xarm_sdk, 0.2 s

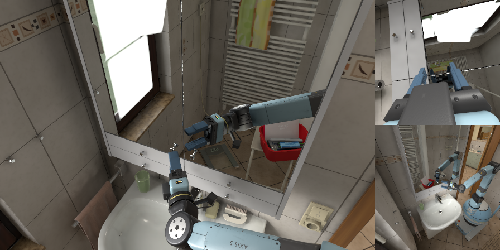R 691 -215 1332, 58 -82 0, 0 0 100, 59. Camera 428 249 1953, 32 -68 -66, -91 -42 -1
arm.set_servo_cartesian([691.0, -215.1, 1331.7, 90.0, 0.0, 35.2])
arm.set_gripper_position(536)

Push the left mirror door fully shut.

arm.set_servo_cartesian([670.9, -175.1, 1331.4, 90.0, 0.0, 35.1])
arm.set_gripper_position(850)
